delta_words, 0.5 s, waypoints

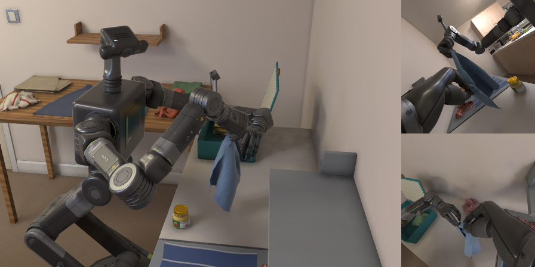R 96 591 1249, -11 73 67, 99 15 -1, 0, tips 15 48 123, 21 57 127, 4 42 123, -12 47 122, -27 49 109. L 142 752 1355, -29 70 -65, 28 71 64, 0, tips 9 -46 123, 21 -45 124, 10 -57 128, -13 -47 121, -28 -49 109. Base. Camera 951, 0 44 90, 100 0 0

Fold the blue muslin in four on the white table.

R up 3 near 1 tipaway 0 open 1t505535478i498472487m502494496r500501500l500500500 L right 1 down 3 tipaway 0t511463478i497519490m495519491r500500500l500500500 B500500500
